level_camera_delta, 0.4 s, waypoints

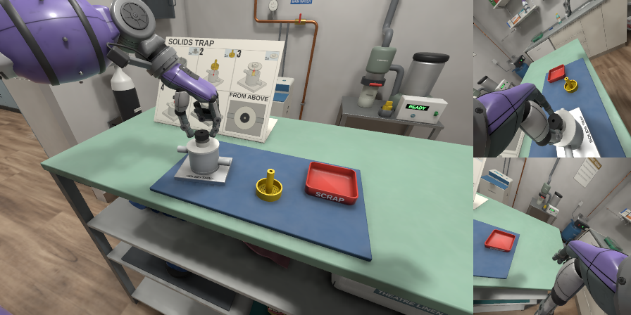R 249 108 97, 0 100 0, 73 0 68, 96, tips 15 -12 123, 21 106 124, 4 106 125, -13 107 122. L -77 210 411, 0 100 -1, -100 0 -3, 19, tips 15 -23 124, 15 -71 125, 6 -44 74, -10 -40 66. Head 22 34. Camera 325, 0 56 83, 100 0 0

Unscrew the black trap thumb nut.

R500500500 L501500500500530499495t500497500i500507500m500500500r500500500
